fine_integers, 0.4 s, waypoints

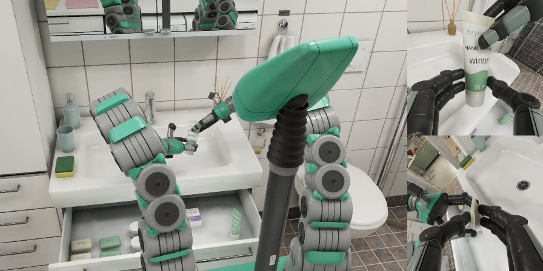R 654 10 1026, 2 82 -57, 77 -37 -52, 9, tips 0 -13 145, 12 11 146, -12 14 146. L 627 40 974, 56 -72 -41, -73 -66 15, 31, tips 0 25 146, 12 -23 146, -12 -22 146. Camera -642 318 1879, 81 -21 -55, -23 -97 3
65433,978,102596,-20149,-9336,-5181,879,0,-1313,14485,1151,1120,14615,-1151,1432,14642,62698,3978,97383,21043,-8140,12476,3057,0,2530,14561,1151,-2290,14571,-1152,-2183,14633

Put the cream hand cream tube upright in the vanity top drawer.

65413,1011,102587,-20175,-9325,-5221,0,0,593,13545,1152,-448,13926,-1152,-255,13948,62696,3970,97363,21072,-8124,12468,3695,0,2865,14565,1151,-2720,14583,-1152,-2616,14645
